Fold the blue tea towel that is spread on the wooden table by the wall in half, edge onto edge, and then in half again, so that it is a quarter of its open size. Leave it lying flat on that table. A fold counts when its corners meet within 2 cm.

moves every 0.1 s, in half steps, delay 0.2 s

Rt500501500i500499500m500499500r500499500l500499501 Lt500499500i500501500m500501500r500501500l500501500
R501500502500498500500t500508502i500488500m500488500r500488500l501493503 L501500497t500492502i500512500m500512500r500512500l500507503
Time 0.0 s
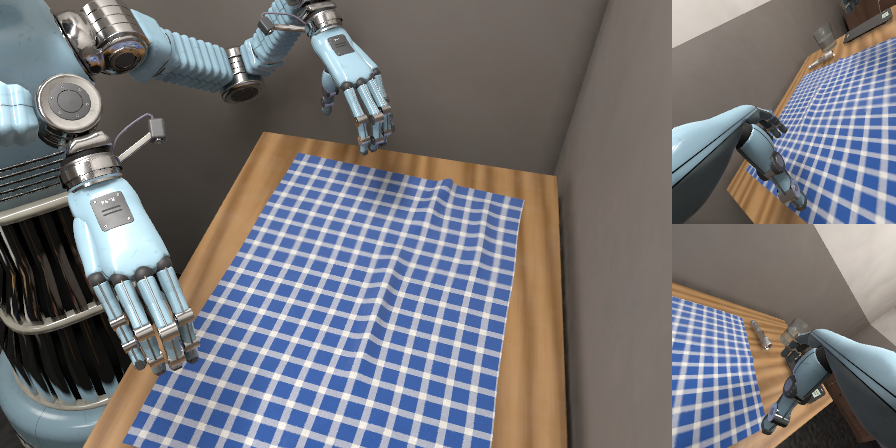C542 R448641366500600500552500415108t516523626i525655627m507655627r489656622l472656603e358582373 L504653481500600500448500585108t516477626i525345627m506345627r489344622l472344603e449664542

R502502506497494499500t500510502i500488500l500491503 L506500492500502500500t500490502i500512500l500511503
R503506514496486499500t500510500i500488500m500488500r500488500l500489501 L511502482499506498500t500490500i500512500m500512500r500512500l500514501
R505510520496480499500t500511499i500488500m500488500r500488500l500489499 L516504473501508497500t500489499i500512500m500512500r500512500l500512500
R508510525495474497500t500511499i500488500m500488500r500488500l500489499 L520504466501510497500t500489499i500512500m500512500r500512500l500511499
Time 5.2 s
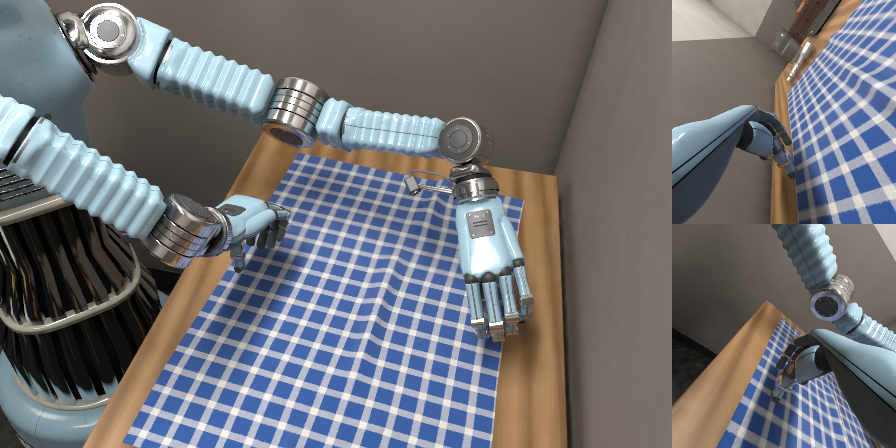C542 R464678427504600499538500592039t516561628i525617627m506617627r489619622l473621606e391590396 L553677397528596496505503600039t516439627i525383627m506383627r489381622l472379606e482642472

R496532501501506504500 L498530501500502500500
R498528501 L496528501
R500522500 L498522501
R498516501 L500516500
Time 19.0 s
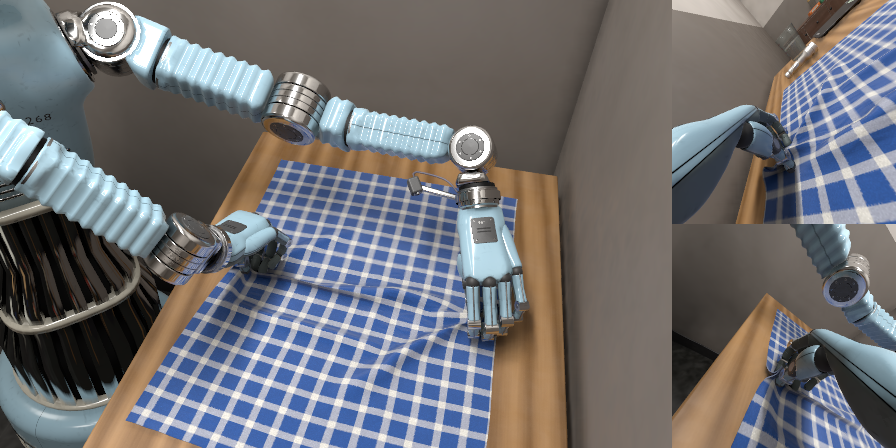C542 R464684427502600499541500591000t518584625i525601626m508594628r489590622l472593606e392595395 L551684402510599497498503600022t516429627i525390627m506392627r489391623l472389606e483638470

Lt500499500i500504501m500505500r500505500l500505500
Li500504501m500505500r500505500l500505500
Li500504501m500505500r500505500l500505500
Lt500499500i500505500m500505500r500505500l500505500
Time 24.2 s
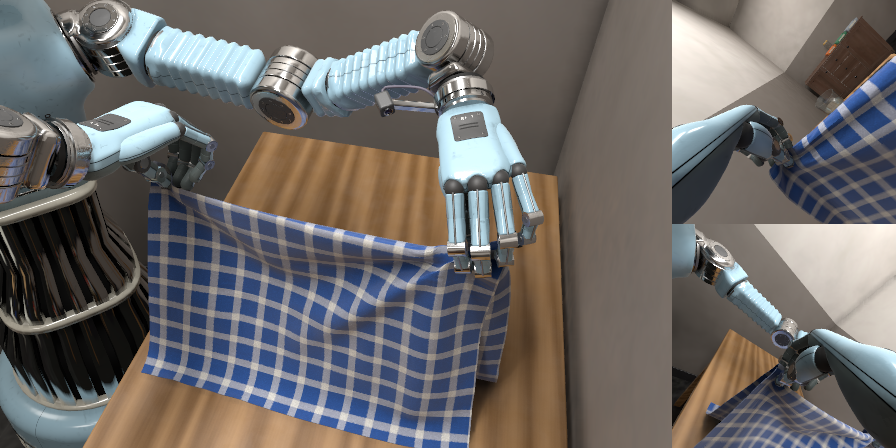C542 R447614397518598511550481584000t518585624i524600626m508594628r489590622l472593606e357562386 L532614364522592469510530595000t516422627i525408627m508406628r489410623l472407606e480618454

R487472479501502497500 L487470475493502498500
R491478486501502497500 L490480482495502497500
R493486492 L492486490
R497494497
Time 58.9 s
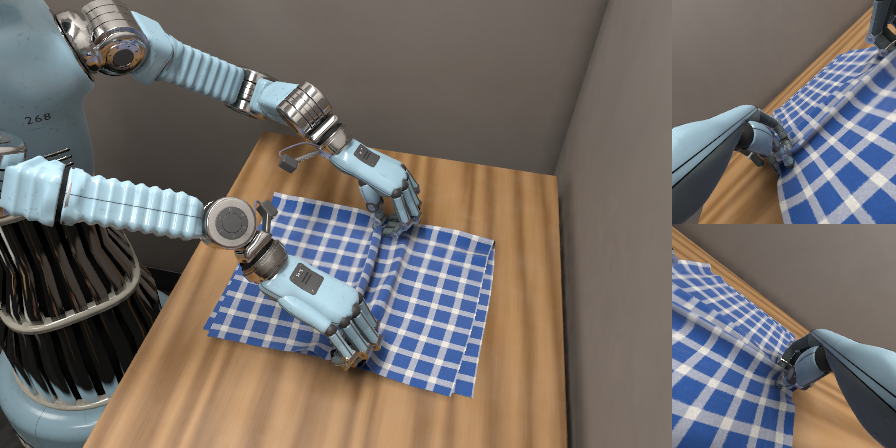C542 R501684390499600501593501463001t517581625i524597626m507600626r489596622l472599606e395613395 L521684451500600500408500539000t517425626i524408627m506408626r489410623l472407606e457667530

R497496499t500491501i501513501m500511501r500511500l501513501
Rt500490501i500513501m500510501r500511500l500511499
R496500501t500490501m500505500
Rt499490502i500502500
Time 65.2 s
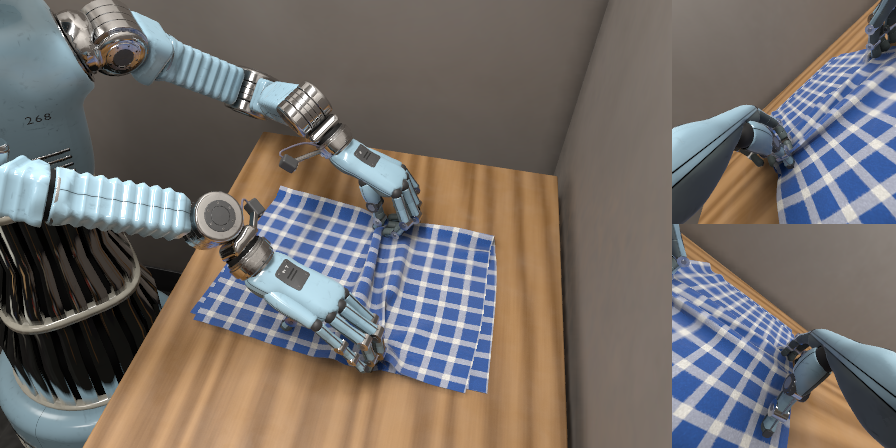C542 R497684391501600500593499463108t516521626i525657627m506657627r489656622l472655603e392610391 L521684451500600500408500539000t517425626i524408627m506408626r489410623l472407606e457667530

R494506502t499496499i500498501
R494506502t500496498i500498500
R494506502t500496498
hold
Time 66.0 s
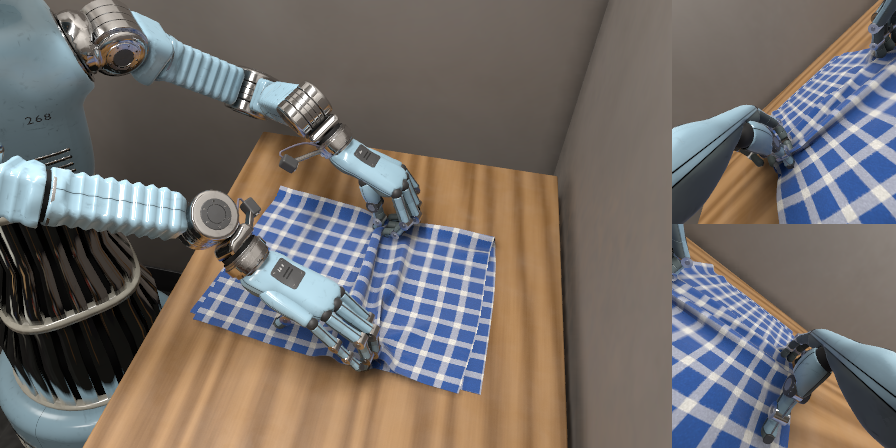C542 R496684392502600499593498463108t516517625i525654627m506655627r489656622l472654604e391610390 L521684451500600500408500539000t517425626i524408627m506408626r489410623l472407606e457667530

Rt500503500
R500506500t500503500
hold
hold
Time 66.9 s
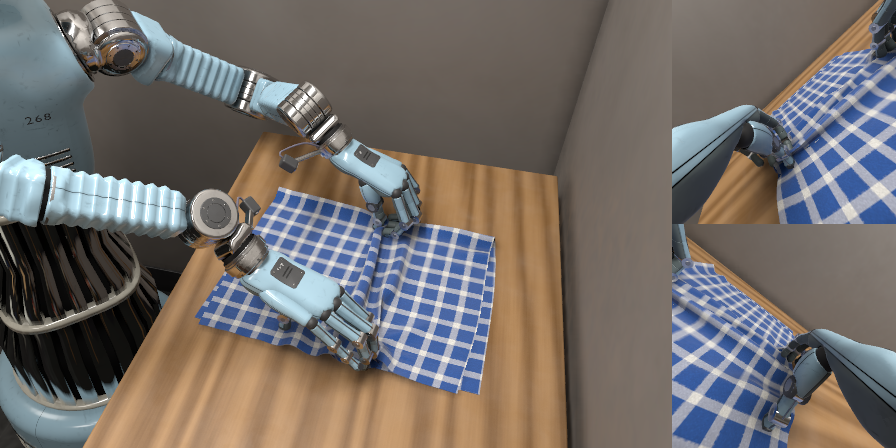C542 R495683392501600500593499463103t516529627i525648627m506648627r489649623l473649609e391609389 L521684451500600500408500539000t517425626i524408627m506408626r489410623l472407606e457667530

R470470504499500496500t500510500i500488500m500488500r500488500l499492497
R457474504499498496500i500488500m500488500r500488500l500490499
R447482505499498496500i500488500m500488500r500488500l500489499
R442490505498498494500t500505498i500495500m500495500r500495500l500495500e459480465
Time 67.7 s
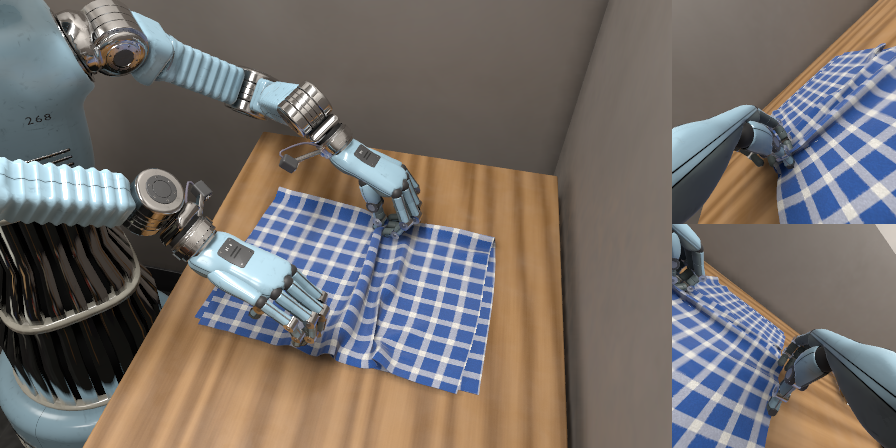C542 R477676394508600497593491464063t516546628i525626627m506626627r489626622l473628606e376601377 L521684451500600500408500539000t517425626i524408627m506408626r489410623l472407606e457667530

R461520505499498498500t500504500i500498500m500498500
R472520503t500509500i500496500m500498500
R482516502500500500500t499500500i500501500m500501500
R489510499t500499500i500503500
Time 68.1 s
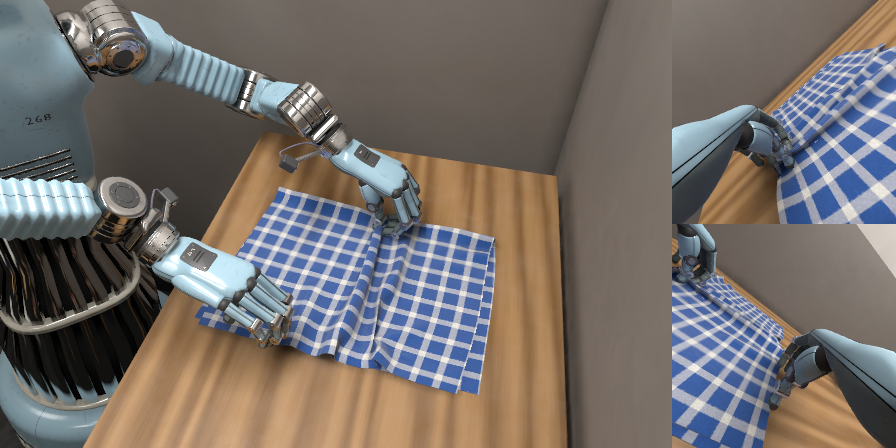C542 R468679394511599496593488465053t516553628i525622627m506623627r489625622l473628606e370605372 L521684451500600500408500539000t517425626i524408627m506408626r489410623l472407606e457667530

hold
R500502500
hold
hold
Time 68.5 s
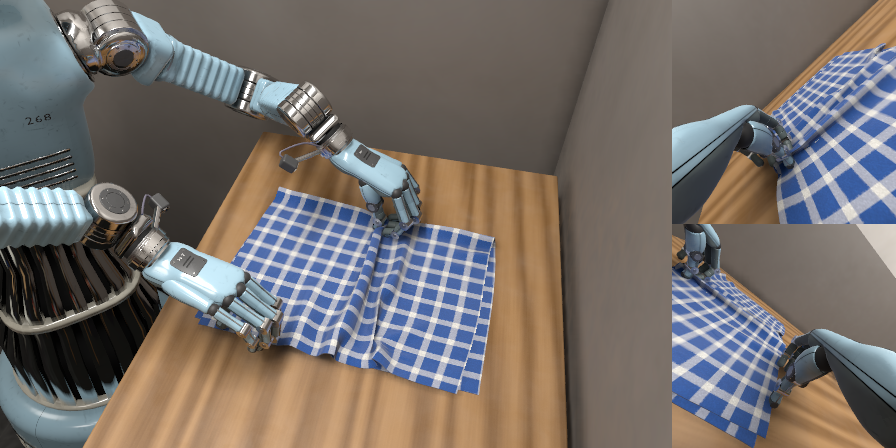C542 R466681394511599496593488465054t516553628i525624627m506624627r489625622l473628606e369606371 L521684451500600500408500539000t517425626i524408627m506408626r489410623l472407606e457667530

R500506500
R500512500
R500514500
R498512501
R494510502
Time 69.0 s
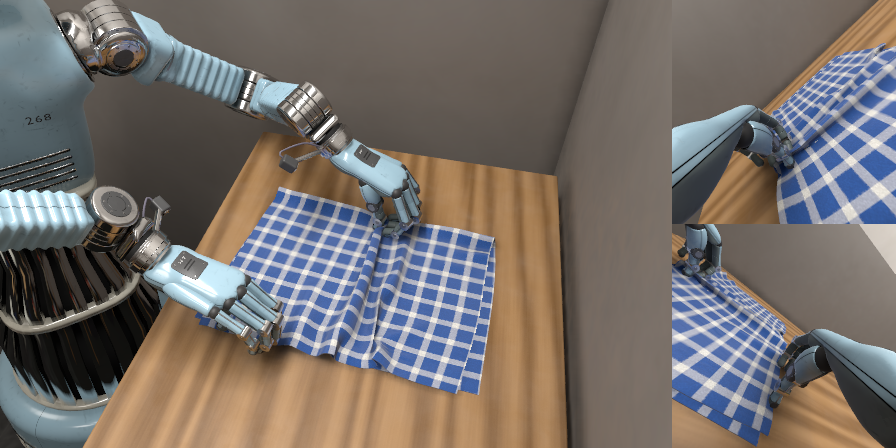C542 R466683394511599496593488465055t516553628i525624627m506624627r489625622l473628606e369607371 L521684451500600500408500539000t517425626i524408627m506408626r489410623l472407606e457667530

R491510503
R487510505t499500499
R485510505t499499499
R484510503t500498499
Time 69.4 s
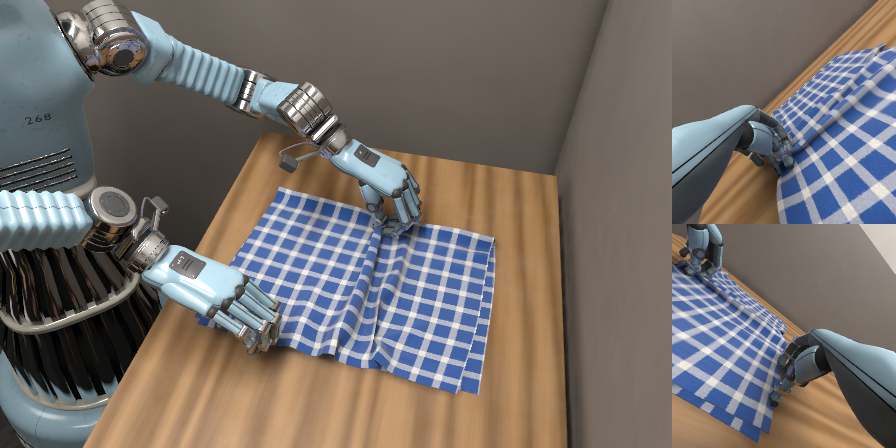C542 R464683395511599496593488465052t516556628i525624627m506624627r489625622l473628606e369607371 L521684451500600500408500539000t517425626i524408627m506408626r489410623l472407606e457667530

R482508504t500496500
R483508506t500495500
R485508505t500494500
Rt500495500
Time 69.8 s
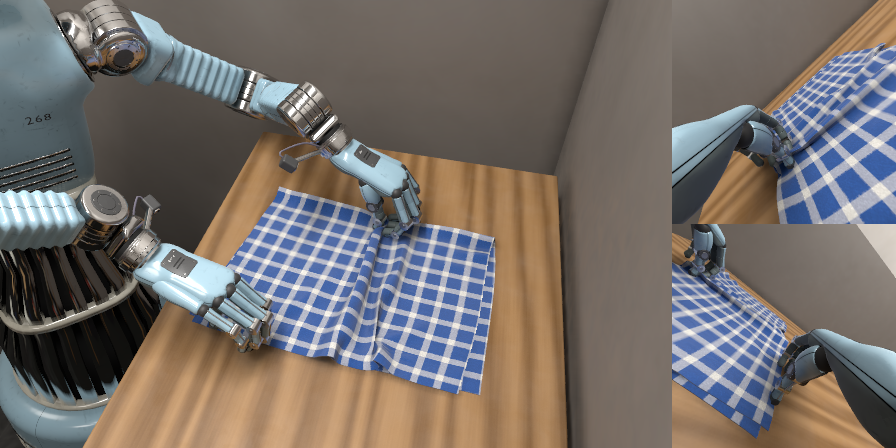C542 R461683396511599496593488465052t516556628i525624627m506624627r489625622l473628606e367607370 L521684451500600500408500539000t517425626i524408627m506408626r489410623l472407606e457667530

Rt500495500
hold
hold
R498500501
R499490498
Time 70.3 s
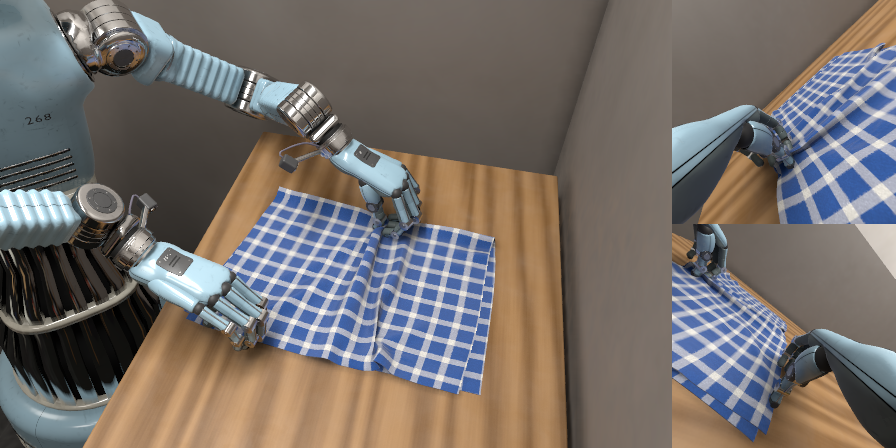C542 R460683396511599496593488465054t516553628i525624627m506624627r489625622l473628606e366607370 L521684451500600500408500539000t517425626i524408627m506408626r489410623l472407606e457667530

R512486492
R526488485t500501500
R530500483t500502500
R528506484
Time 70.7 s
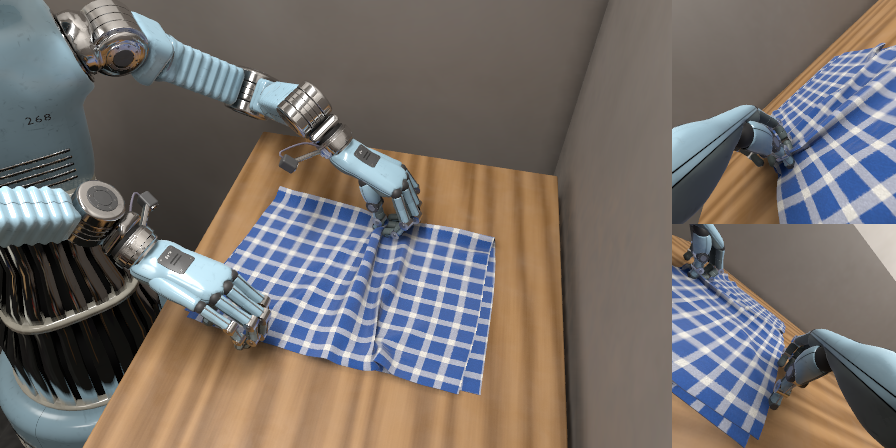C542 R463681394511599496593488465056t516551628i525624627m506624627r489625622l473628606e367606370 L521684451500600500408500539000t517425626i524408627m506408626r489410623l472407606e457667530

R518506490
Rt500501500
hold
hold
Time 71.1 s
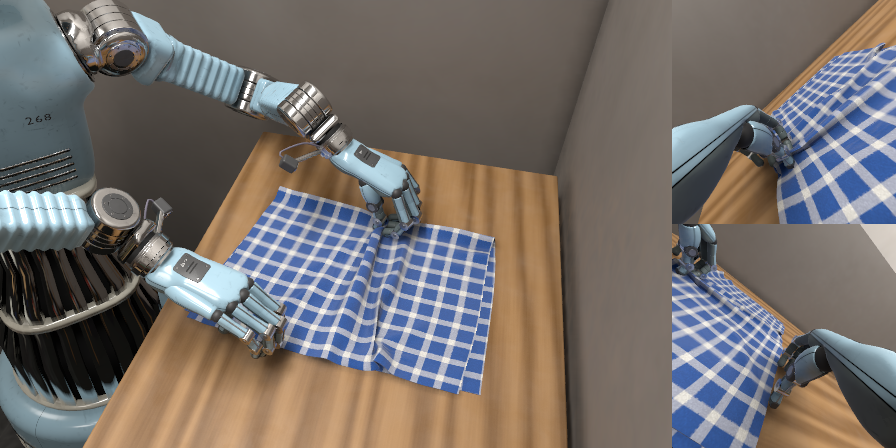C542 R467682392511599496593488465055t516553628i525624627m506624627r489625622l473628606e369606371 L521684451500600500408500539000t517425626i524408627m506408626r489410623l472407606e457667530

R501506502
R501510504
R501510504
R501508502
R496508501
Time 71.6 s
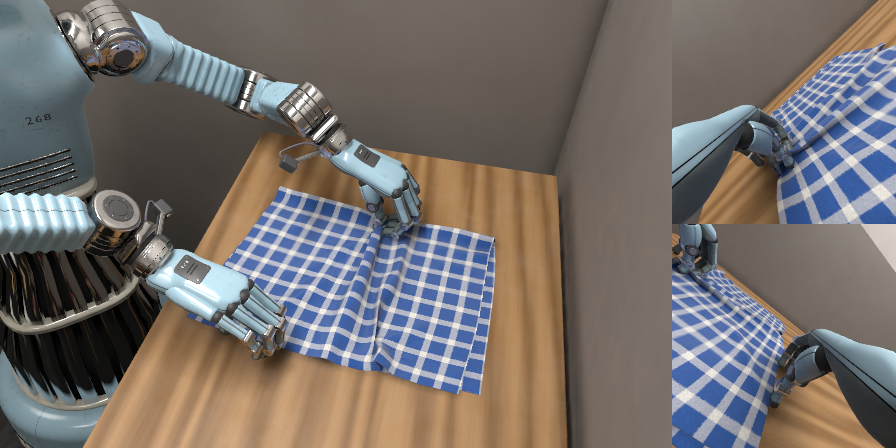C542 R467683393511599496593488465054t516553628i525624627m506624627r489625622l473628606e369608371 L521684451500600500408500539000t517425626i524408627m506408626r489410623l472407606e457667530

R492506503
R491506503
R489506504
R487506505
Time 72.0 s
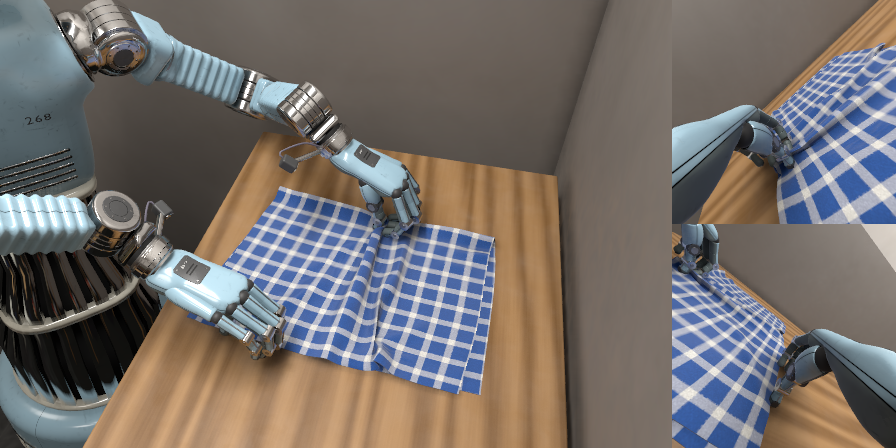C542 R466683393511599496593488465053t516555628i525624627m506624627r489625622l473628606e369608371 L521684451500600500408500539000t517425626i524408627m506408626r489410623l472407606e457667530

R487506505
R487506505t500498500
R489506504
R492506503
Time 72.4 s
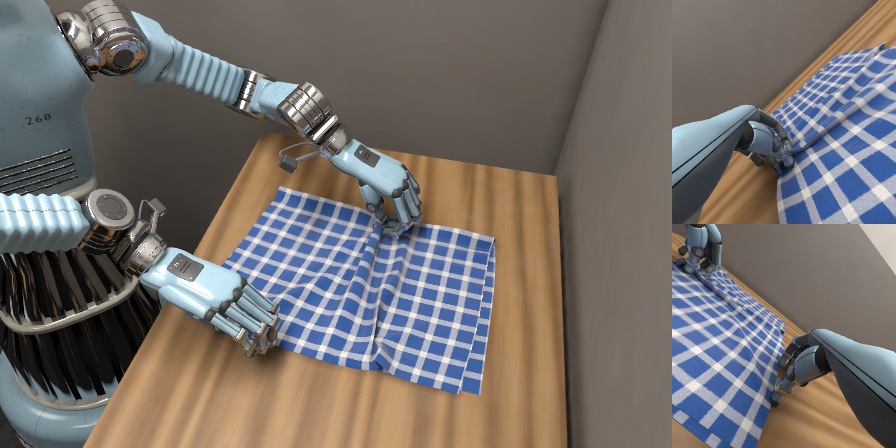C542 R464683394511599496593488465053t516555628i525624627m506624627r489625622l473628606e367608370 L521684451500600500408500539000t517425626i524408627m506408626r489410623l472407606e457667530

hold
Rt500497500
hold
R498506501
R494506502
R491504505
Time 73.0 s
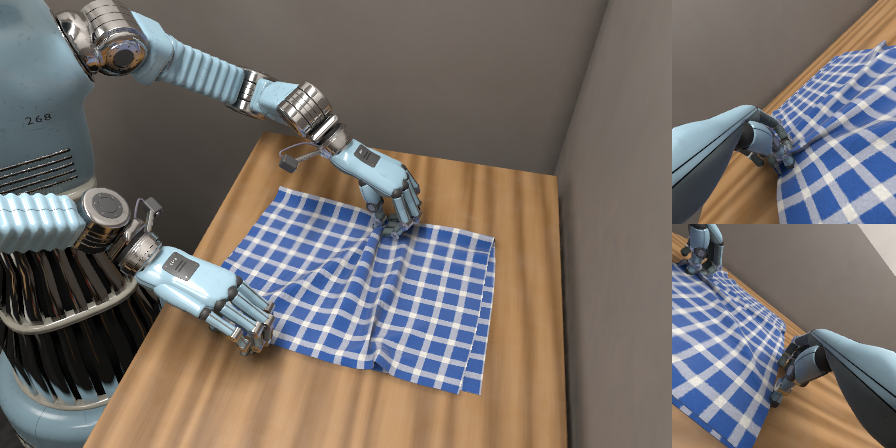C542 R463683394511599496593488465054t516554628i525624627m506624627r489625622l473628606e367608370 L521684451500600500408500539000t517425626i524408627m506408626r489410623l472407606e457667530

R491504505
R493504504
R494494502e498490501
R498486501e498482501
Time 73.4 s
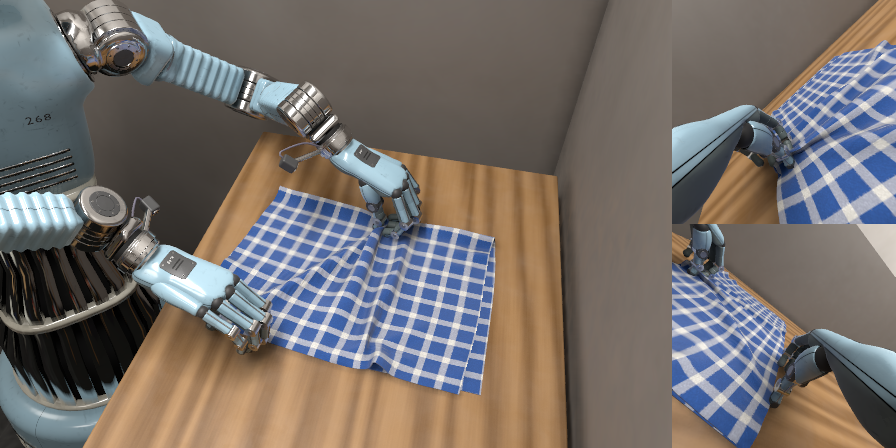C542 R461683395511599496593488465054t516554628i525624627m506624627r489625622l473628606e366608369 L521684451500600500408500539000t517425626i524408627m506408626r489410623l472407606e457667530

R500482500e498484501
R502484499t500501500
R514484497
R528486497501500502500
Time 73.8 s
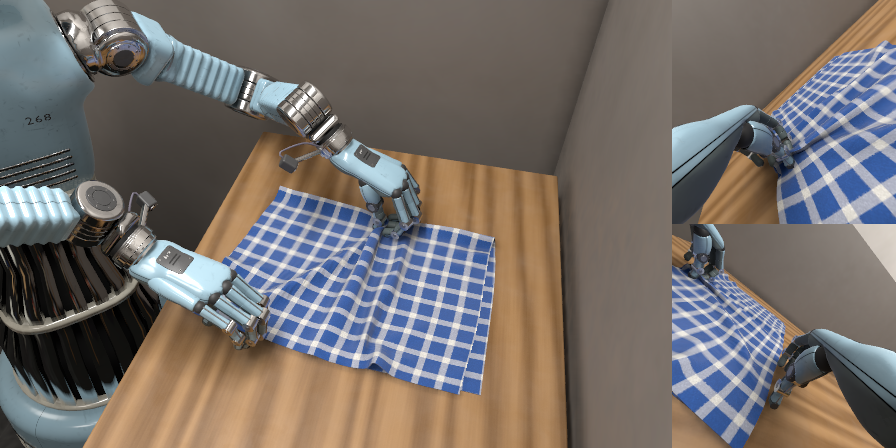C542 R461680395511599496593488465056t516552628i525624627m506624627r489625622l473628606e366604370 L521684451500600500408500539000t517425626i524408627m506408626r489410623l472407606e457667530

R541488497501500504500t500501500
R553490495501502504500
R565494493501502504500
R571496493501500504500
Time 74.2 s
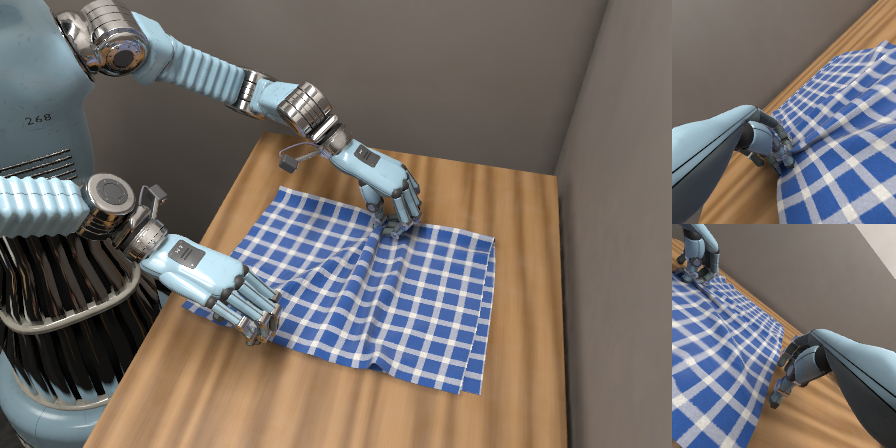C542 R470677394509600497593491464054t516553628i525624627m506624627r489625622l473628606e372602374 L521684451500600500408500539000t517425626i524408627m506408626r489410623l472407606e457667530

R571500493502500506500
R569502491502502506500
R561506492
R551508493501502502500
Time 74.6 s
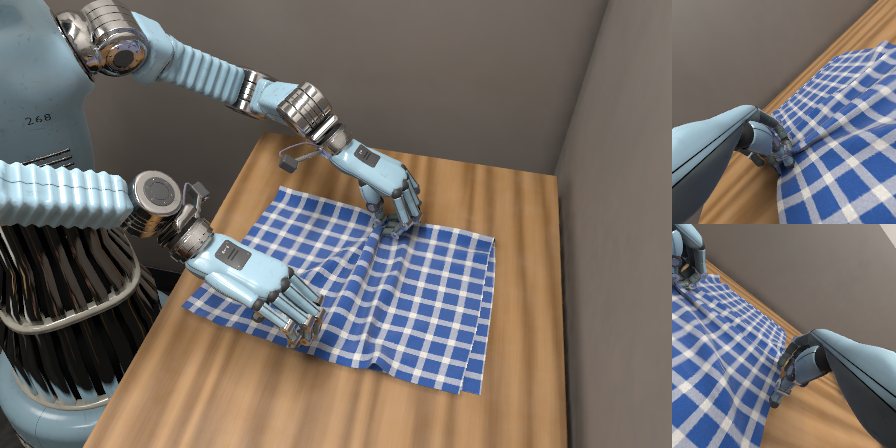C542 R485677393504600499593496464054t516553628i525624627m506624627r489625622l473628606e383602382 L521684451500600500408500539000t517425626i524408627m506408626r489410623l472407606e457667530

R539512495
R531512498500500500500
R520512497
R512508498500500500500
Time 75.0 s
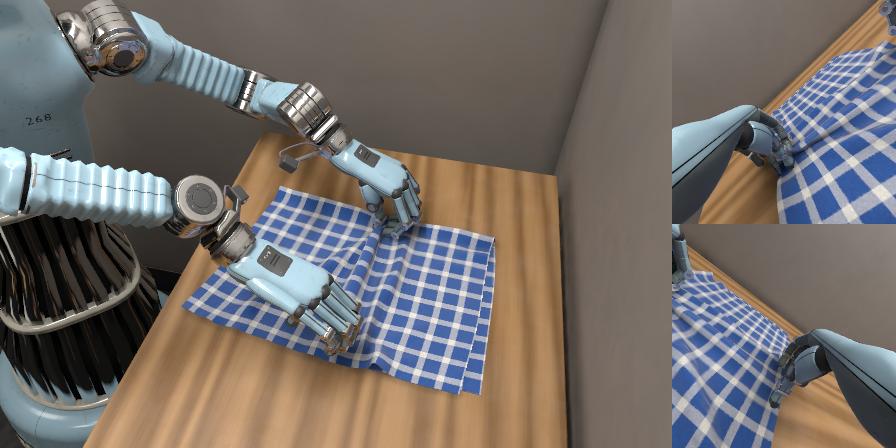C542 R493679392502600499593498463054t516553628i525624627m506624627r489625622l473628606e390606389 L521684451500600500408500539000t517425626i524408627m506408626r489410623l472407606e457667530

R506504498
hold
hold
R502512499
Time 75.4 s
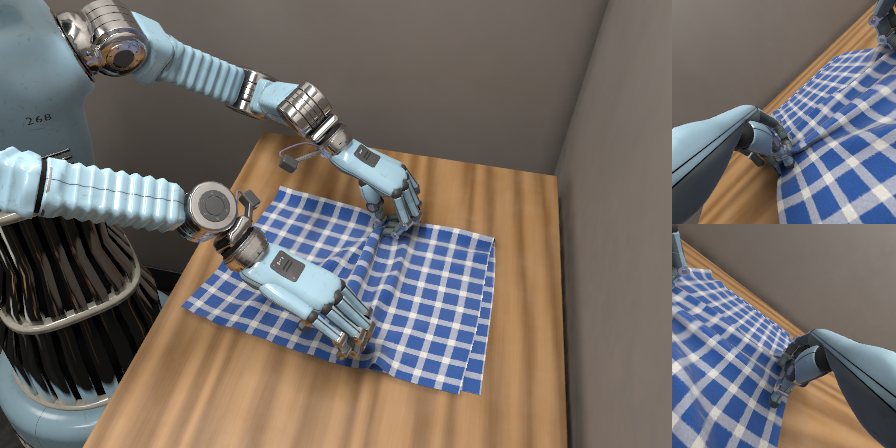C542 R496680392502600499593498463054t516553628i525624627m506624627r489625622l473628606e391607390 L521684451500600500408500539000t517425626i524408627m506408626r489410623l472407606e457667530

R504522499
R502524499
R501520497
R499514498
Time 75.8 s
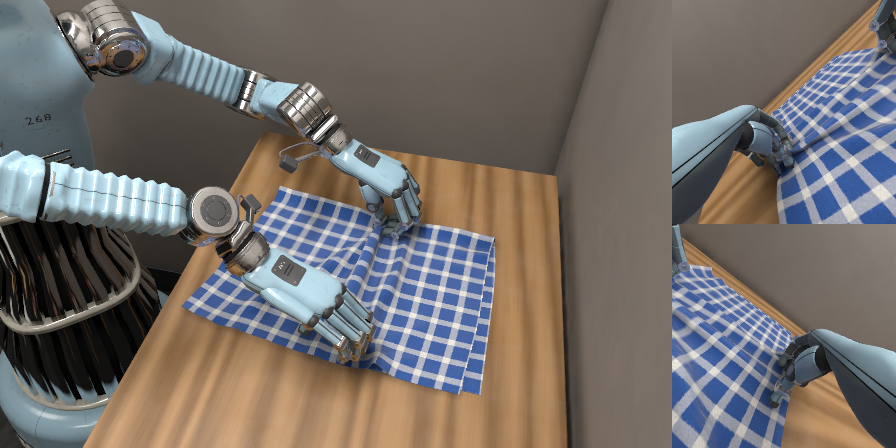C542 R496683391502600499593498463054t516553628i525624627m506624627r489625622l473628606e392610390 L521684451500600500408500539000t517425626i524408627m506408626r489410623l472407606e457667530

hold
hold
R500514500t500505500i500495500m500495500r500495500l500495500
hold
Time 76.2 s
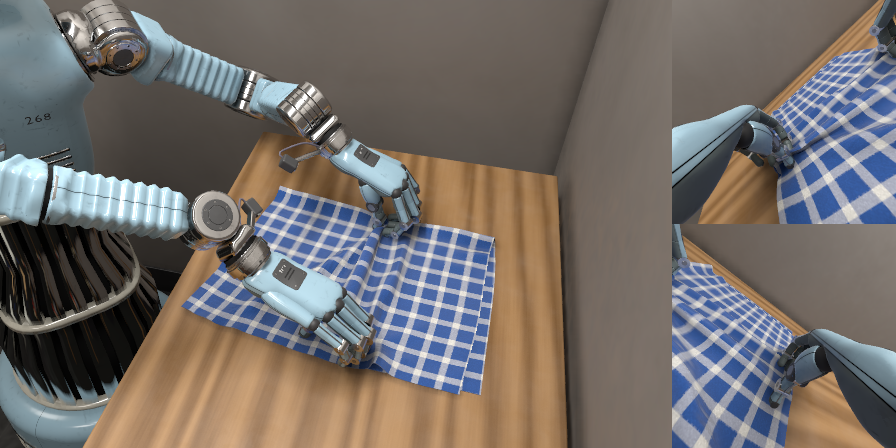C542 R496684391502600500593498463055t516553628i525624627m506624627r489625622l473628606e392610391 L521684451500600500408500539000t517425626i524408627m506408626r489410623l472407606e457667530

Rt500502500i500495500m500495500r500495500l500495500
Rt500499500i500495500m500495500r500495500l500495500
Ri500495500m500495500r500495500l500495500
Ri500495500m500495500r500495500l500495500
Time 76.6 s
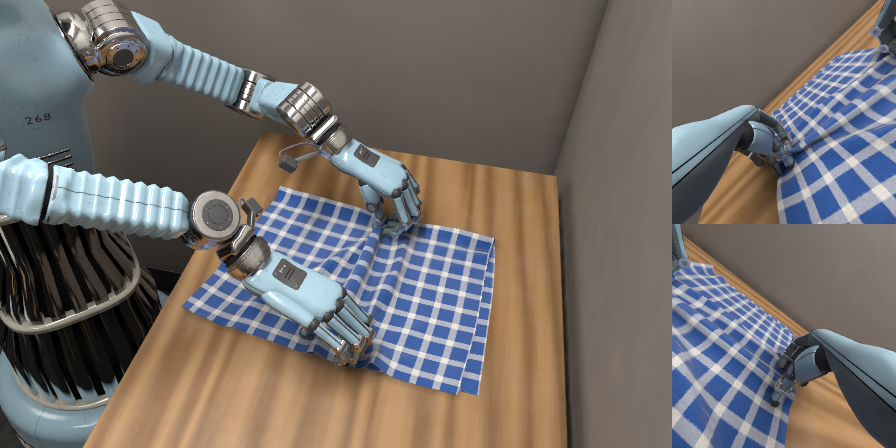C542 R496684391502600500593498463047t516554628i525618627m506618627r489618622l473620606e392610391 L521684451500600500408500539000t517425626i524408627m506408626r489410623l472407606e457667530

Ri500495500m500495500r500495500l500495500
Ri500495500m500495500r499495500l500495500
Ri500495500m500495500r499495500l500495500
Ri500495500m500495500r500495500l500495500
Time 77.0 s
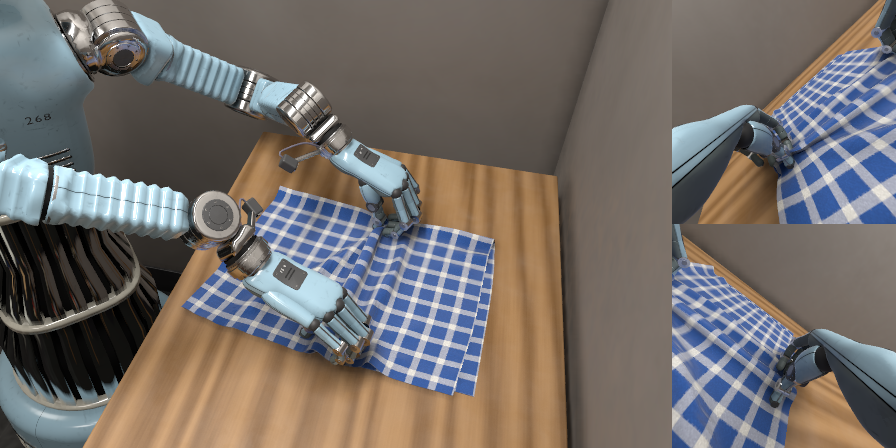C542 R496684391502600500593498463041t516554628i525612627m506612627r489612622l472614606e392610391 L521684451500600500408500539000t517425626i524408627m506408626r489410623l472407606e457667530

Ri500495500m500495500r500495500l500495500
Ri500495500m500495500r500495500l500495500
Ri500495500m500495500r500495500l500495500
Ri500495500m500495500r500495500l500495500
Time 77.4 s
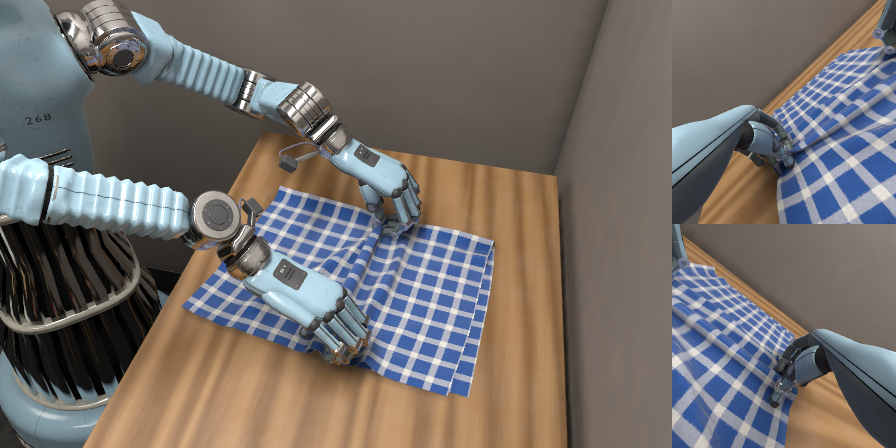C542 R496684391502600500593498463035t516554628i525606627m506606627r488605622l472608606e392610391 L521684451500600500408500539000t517425626i524408627m506408626r489410623l472407606e457667530

Ri500495500m500495500r500495500l500495500
Ri500495500m500496500r500495500l500495500
Ri500495500m500496500r500495500l500495500
Ri500495500m500496500r500495500l500495500
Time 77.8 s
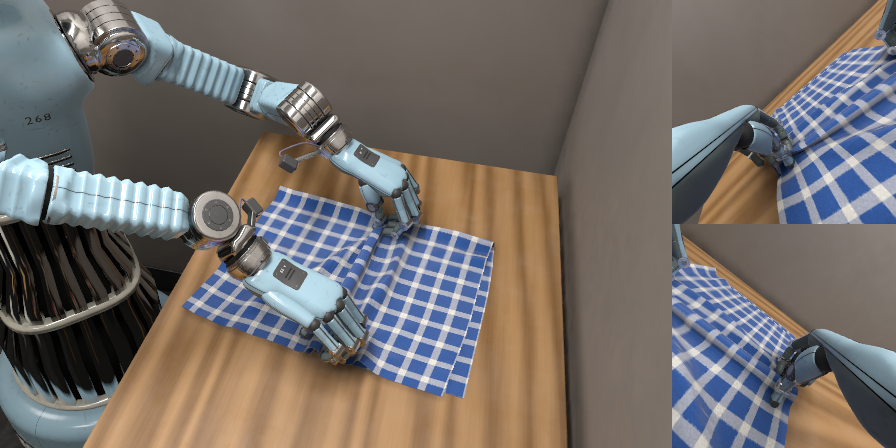C542 R496684391502600500593498463030t516554628i525601627m506601627r489600623l472602606e392610391 L521684451500600500408500539000t517425626i524408627m506408626r489410623l472407606e457667530

Rt501494498i500495500m500496500r500495500l500495500
Rt501494498i500495500m500496500r500495500l500495500
Ri500495500m500496500r500495500l500496500
Ri500495500m500496500
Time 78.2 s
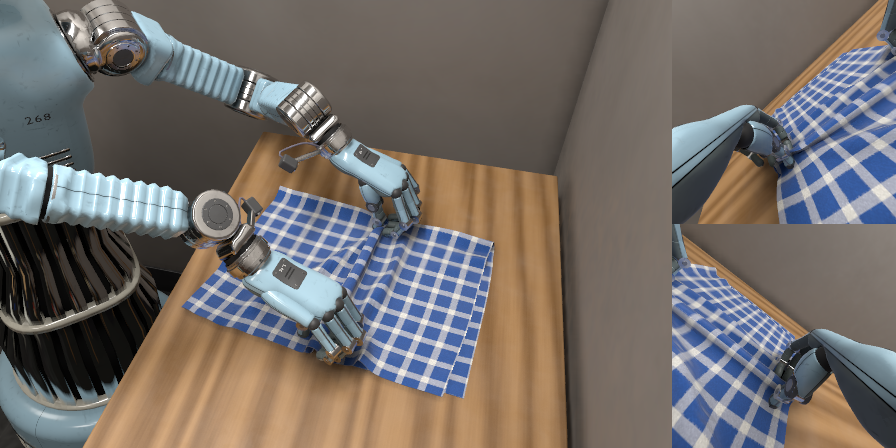C542 R496684391501600500593499463027t516551627i525594627m506595627r489593622l472595606e392610391 L521684451500600500408500539000t517425626i524408627m506408626r489410623l472407606e457667530

Rm500496500
Rt500499501i500499500m500500501
Rt500527499i499497499m500499500
R498514501t501537495i498494498m500498499
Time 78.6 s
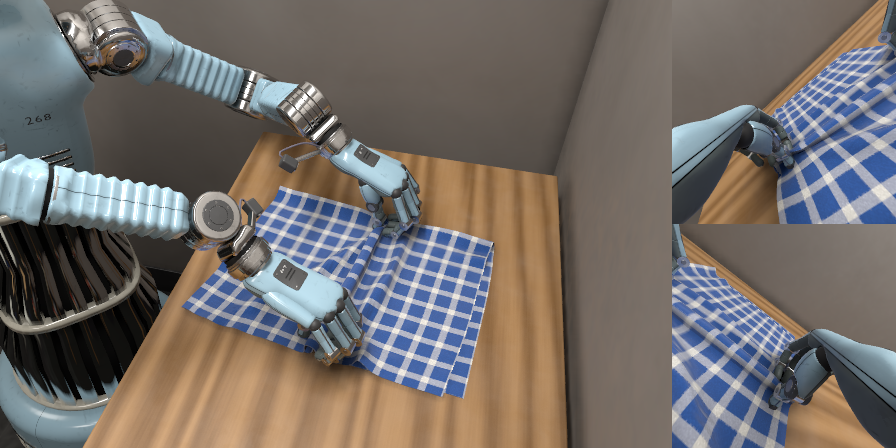C542 R496684391502600500593498463023t516551628i525590627m506592627r489590622l472593606e392610391 L521684451500600500408500539000t517425626i524408627m506408626r489410623l472407606e457667530

Rt502540491i497491497m500496498
Ri498492497
hold
hold
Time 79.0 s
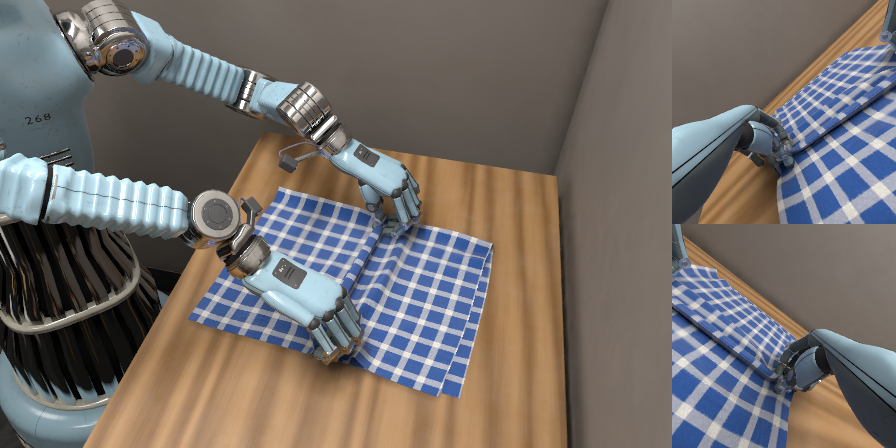C542 R496683392502600500593498463001t516574627i524590627m507592627r489590622l472593606e392610391 L521684451500600500408500539000t517425626i524408627m506408626r489410623l472407606e457667530

hold
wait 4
R497516499
R496516499
R496516499
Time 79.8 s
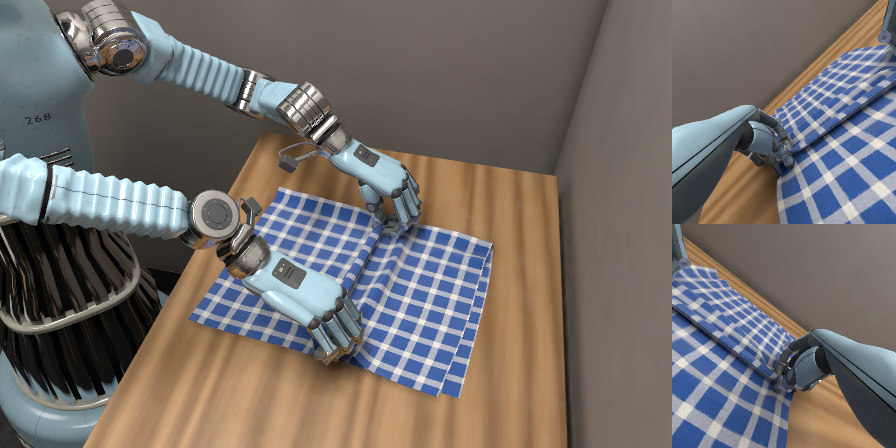C542 R496683392502600499593498463000t516575627i525590627m507593627r489590622l472593606e391610390 L521684451500600500408500539000t517425626i524408627m506408626r489410623l472407606e457667530

R494516500499500498500
R494516502
R492516503
R492516503
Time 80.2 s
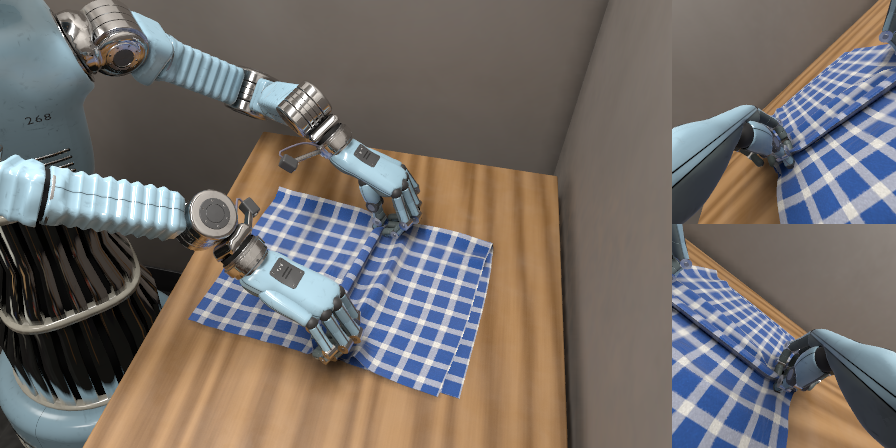C542 R496683392503600499593497463000t516575627i526591627m507593627r489590623l472593606e391610390 L521684451500600500408500539000t517425626i524408627m506408626r489410623l472407606e457667530

R492516503
R492516503
R491516503t502517493
R491516503
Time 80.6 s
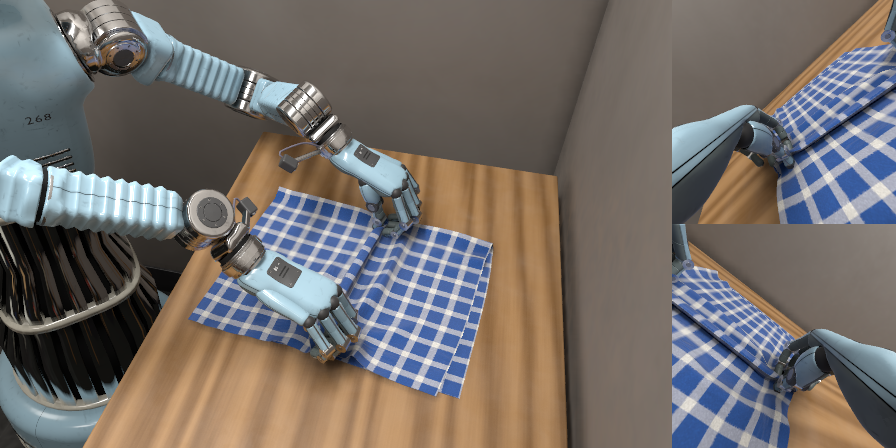C542 R495683392503600499593496463000t516575627i526591627m507593627r489590623l472593606e390609389 L521684451500600500408500539000t517425626i524408627m506408626r489410623l472407606e457667530

R492516501
hold
R496516499500500500500
hold
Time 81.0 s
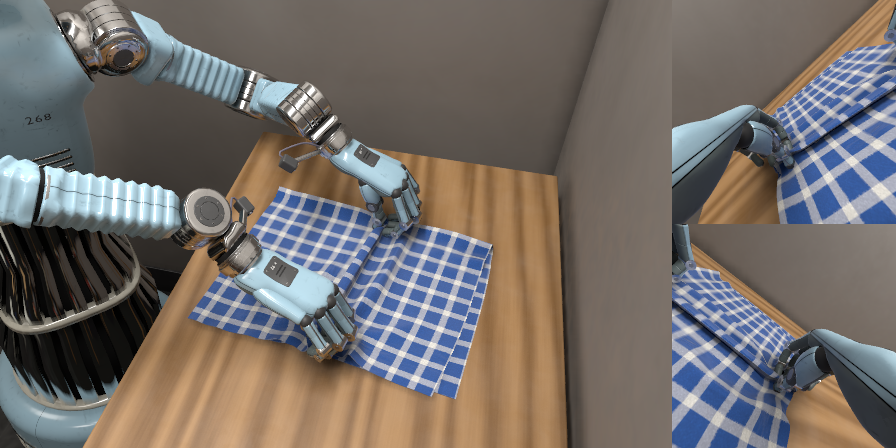C542 R494683392504600499593496463000t516575627i526591627m507593627r489590623l472593606e390609388 L521684451500600500408500539000t517425626i524408627m506408626r489410623l472407606e457667530

hold
R496508499 L503498501
R496496499500502500500 L504486501500500500500
R499474498 L506466500499502498500
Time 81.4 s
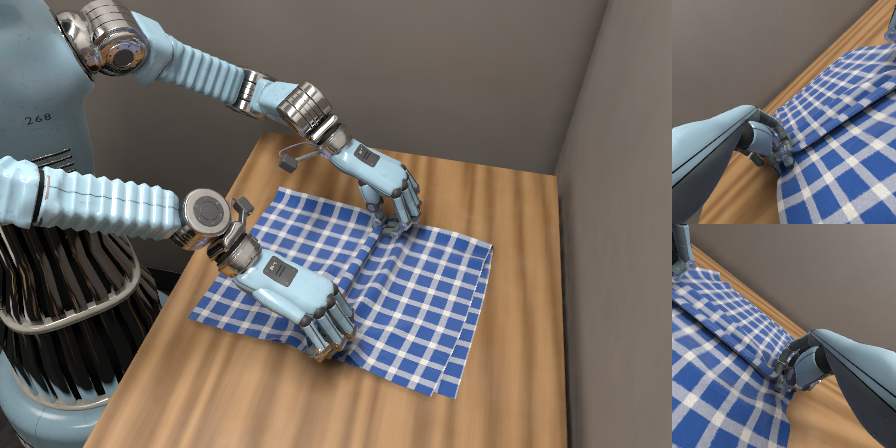C542 R494683393504600499593496463000t516575627i526591627m507593627r489590623l472593606e390609388 L521684451500600500408500539000t517425626i524408627m506408626r489410623l472407606e458667530

R503448497499504498500 L508448499
R504428499499506496500 L512430498499504498500
R506418498500506494500e494446506 L518418496499506496500e536456494
R509410495500506494500 L523410492498506494500
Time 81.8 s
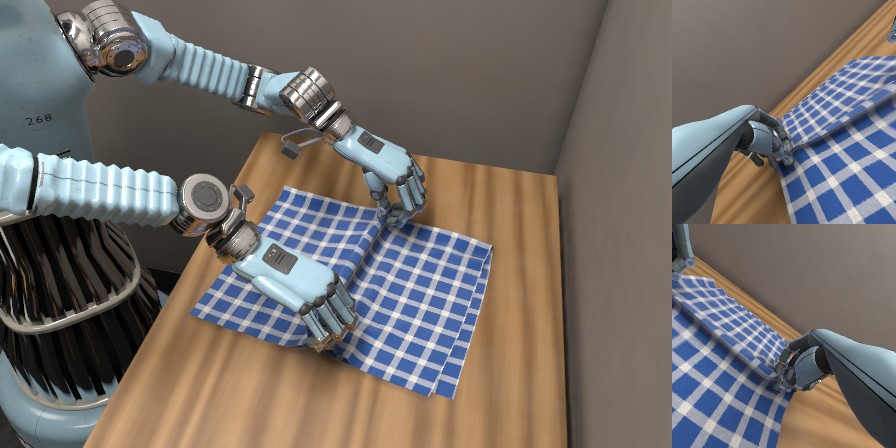C542 R494673392505600498592495460000t516575627i526591627m507593627r489590623l472593606e389603388 L523673450501600499409501541000t518424626i524408627m506409627r489410623l472407606e462662529

R511410496500508494500 L527410493496508495500
R514412497499512492500 L533410491496510493500
R514414497497512491500 L534412488495510491500
R514420497497512491500 L534418488495510491500
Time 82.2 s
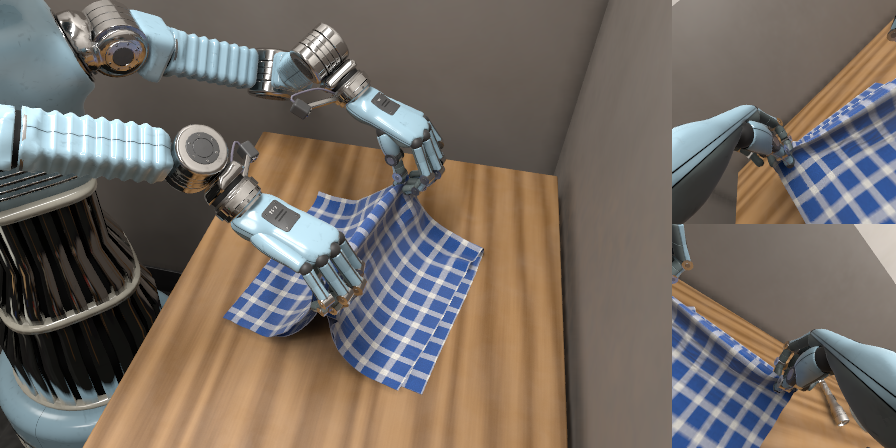C542 R497654392511599498588489454000t516575627i526591627m507593627r489590623l472593606e388592391 L530654448505600497412506547000t518424626i524408627m506409627r489410623l472407606e470652526

R516428497499512490500 L535426490496510493500
R515440499499510490500 L533436491496508493500
R513448500497508492500 L528446490496508493500
R510458499498508494500 L521456493498506494500
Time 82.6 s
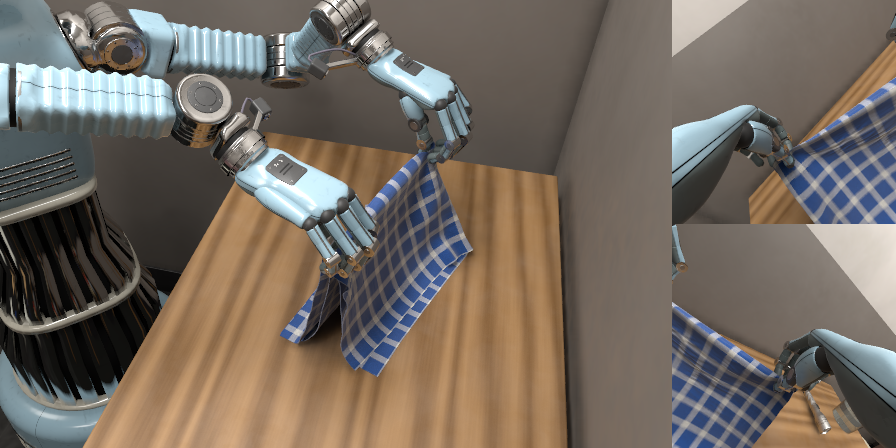C542 R501638391518598495583482447000t516575627i526591627m507593627r489590623l472593606e389585395 L537637446509599493416512553000t518424626i524408627m506409627r489410623l472407606e476643522

R508466499498506494500 L518466496498504494500
R504476499499504496500 L514474497497504497500
R502484499 L508484497
R500492500499502498500 L504492499499502498500
